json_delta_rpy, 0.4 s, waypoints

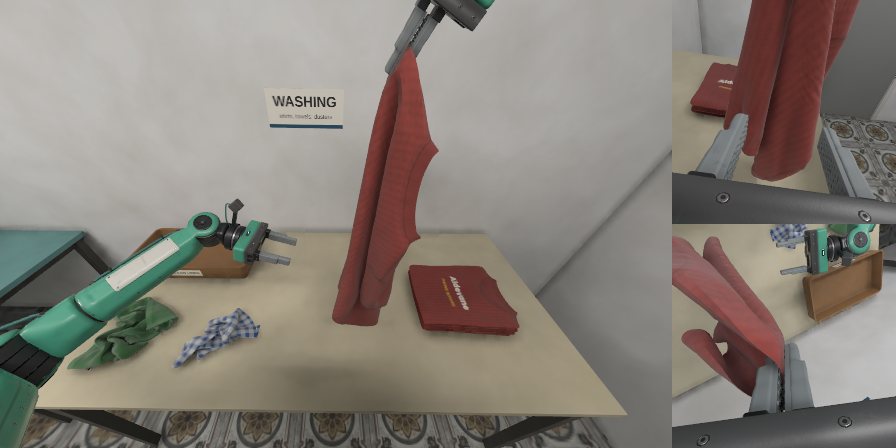R 538 -86 1588, 17 44 -88, 5 89 46, 3. L 556 124 1194, -9 -96 -26, -100 9 0, 60. Base. Head 0 38. Camera 142 1 1609, 79 0 -62, 0 -100 0

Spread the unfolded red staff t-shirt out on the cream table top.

{"right": {"position": {"x": 12.0, "y": 4.0, "z": 0.0}, "rotation": {"roll": 0.0, "pitch": 0.0, "yaw": -0.1}, "grip": 0.00}, "left": {"position": {"x": -12.0, "y": -6.0, "z": 6.0}, "rotation": {"roll": 1.2, "pitch": 0.1, "yaw": 7.9}, "grip": 0.65}, "base": {"forward": 0.1, "left": 0.2, "turn_left": 0.0}, "head": {"pan": 0.0, "tilt": -0.1}}
